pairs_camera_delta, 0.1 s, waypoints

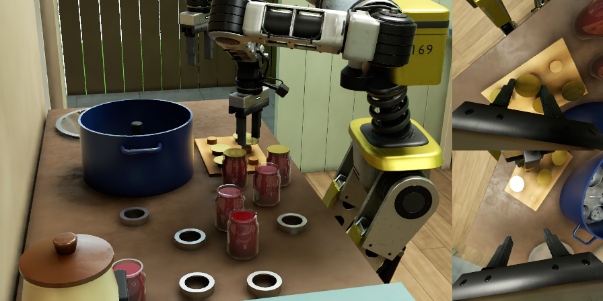R -67 -241 1676, 0 93 38, -54 32 -78, 63. L 56 -34 1618, 0 92 38, -59 31 -75, 51. Base. Camera 637, 0 -92 -38

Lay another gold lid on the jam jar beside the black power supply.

R: position x=+0 y=+0 z=+0 rotation rx=+0.1 ry=+0.8 rz=+0.4 | L: position x=-8 y=-14 z=-20 rotation rx=+0.1 ry=+0.3 rz=+0.1 grip=-5 | base forward=+1 left=+0 turn_left=+0.0
